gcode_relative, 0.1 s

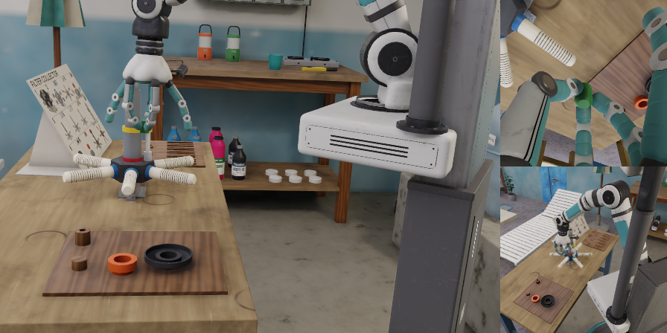R 522 226 211, -1 9 -100, -38 92 9, 16, tips 0 -15 146, 89 -29 145, 10 13 146, -10 13 146, -89 -29 145. Base. Camera -267 1235 482, 44 -85 -27, -88 -47 6

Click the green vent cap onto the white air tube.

G91 G1 X13.8 Y-19.4 Z11.1 A0.3 B-0.1 C2.7 S0.7
